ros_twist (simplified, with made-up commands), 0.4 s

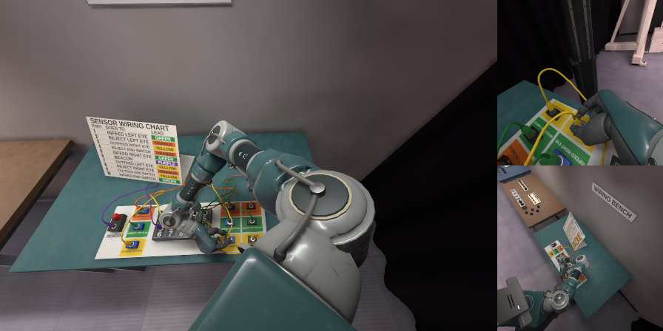R 250 -123 56, -39 -60 -70, -83 56 -2, 1, tips 16 35 124, 19 58 125, 6 45 62, -10 43 56, -22 42 51. Base. Head -53 55. Camera 97 -60 751, 35 -46 -82, -80 -61 0

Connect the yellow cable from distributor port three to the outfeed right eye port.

twist: {linear: {x: 0.000, y: 0.001, z: -0.010}, angular: {x: 0.00, y: 0.00, z: 0.00}}
gripper: {position: 0.000}
thumb: {thumb_x: 0.003, thumb_y: 0.014, thumb_z: -0.010}
index: {index_x: 0.004, index_y: -0.015, index_z: -0.012}
middle: {middle_x: 0.000, middle_y: 0.000, middle_z: 0.000}
ring: {ring_x: 0.000, ring_y: 0.000, ring_z: 0.000}
little: {little_x: 0.000, little_y: 0.000, little_z: 0.000}
cmd_vel: {linear: {x: 0.000, y: 0.000}, angular: {z: 0.000}}
head: {pan: 0.00, tilt: 0.00}
